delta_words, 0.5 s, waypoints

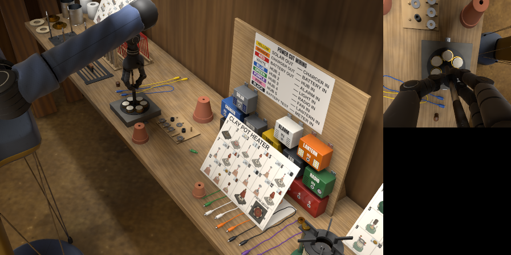R -274 1278 1906, -2 100 -9, -83 -7 -56, 2, tips 0 -12 175, 15 14 178, -15 10 177. Base. Camera 1439, 1 63 78, 100 -1 0

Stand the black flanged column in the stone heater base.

R down 6 tipaway 0 close 2t500515492i500482492m500490496
